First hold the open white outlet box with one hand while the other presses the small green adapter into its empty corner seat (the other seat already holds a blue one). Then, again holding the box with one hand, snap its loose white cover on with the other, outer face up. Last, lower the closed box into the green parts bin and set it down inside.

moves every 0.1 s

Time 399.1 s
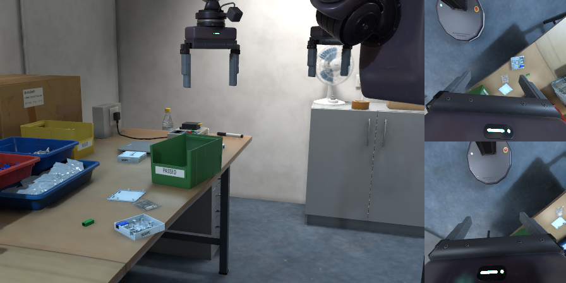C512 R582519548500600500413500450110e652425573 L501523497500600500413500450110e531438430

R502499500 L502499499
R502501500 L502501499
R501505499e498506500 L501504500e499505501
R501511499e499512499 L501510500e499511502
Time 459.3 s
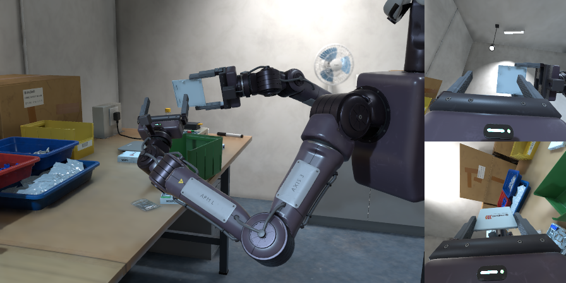C512 R488533558402515508517593533086e620555584 L468534548507440580598489483102e532594447

R502498500502500500500 L461477513475499506500
R502498501504500500500 L467477513473499507500
R502498502506499500500 L474479513472499507500
R501498503510499500500 L482481513472499507500
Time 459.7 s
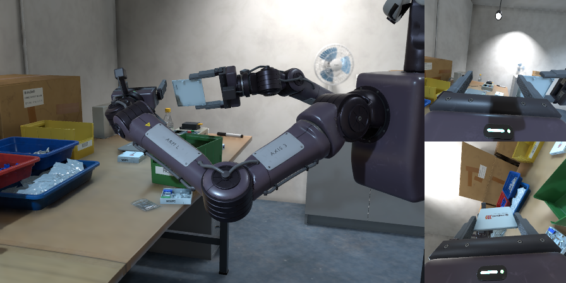C512 R488532559401515508517590540086e621553585 L454525554511477597599493487102e511566442

R501498504513499499500 L489483512473500507500
R501497504515499499500 L498485511472500507500
R501498504517499499500 L507487510472500507500
R501497504517500499500 L516489510473501507500
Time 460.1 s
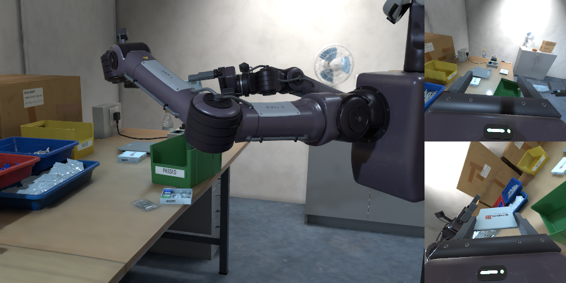C512 R487532561402514511518578560086e622548587 L453519559512519597599498489102e504534441

R501497504517500499500 L524491509473502507500
R501498504517499499500 L531494509472503507500
R501498505517499499500 L539495509473503507500
R501497505517499499500 L546496508474503506500
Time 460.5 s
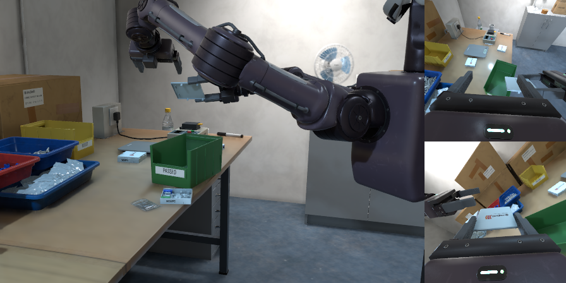C512 R487531563402513513518559578086e623541589 L467517563511558581599503484102e508504448

R501497504517500499500 L547497506477503505500
R501497504517500499500 L541499505482502504500
R500498504516500498500 L530500503488502503500
R499498504516499498500 L516500501
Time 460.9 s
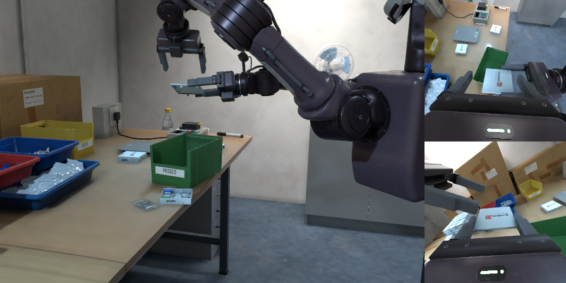C512 R487530565402511516519537591086e624535590 L483517566510576564598504480102e516488456

R500498503517499498500 L506499499498500500500
R500498504517500498500 L502500499500500500500
R501497504517500498500 L502502501
R501497505517500498500 L502505504
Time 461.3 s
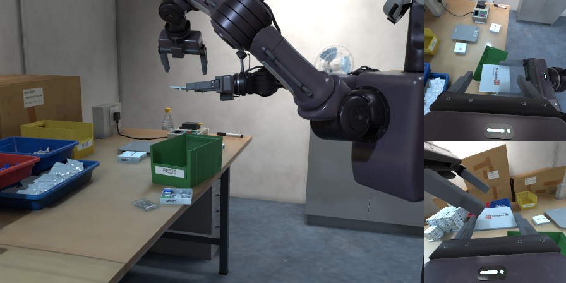C512 R486530567402510518519515597086e624528590 L483518566510576564598504480102e517488456

R501497504516500498500 L502509505
R501498504513500498500 L502512506
R501498502510500498500 L502512506
R501498501507500499500 L502508504
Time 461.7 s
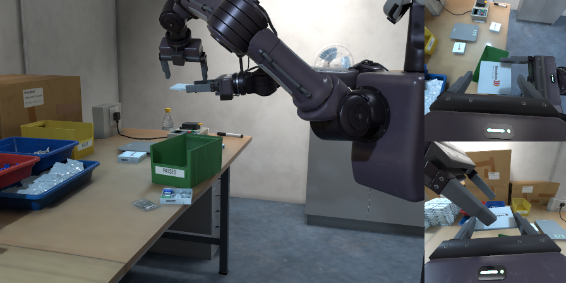C512 R486529569402509520519493598086e624523589 L483523569510576564598504480102e515489457

R502499500504500500500 L503504502
R502498500502500500500
hold
L501499499
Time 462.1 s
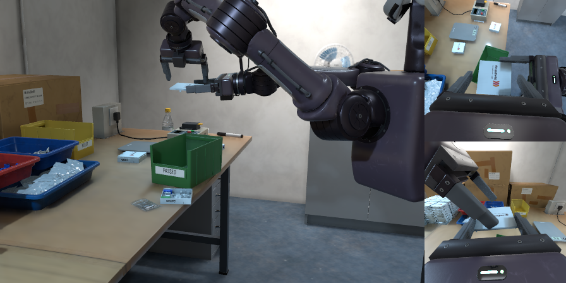C512 R486529569402509520519490598086e625522589 L484524569510576564598504480102e515490457

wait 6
R501500500
hold
hold
R502499499
hold
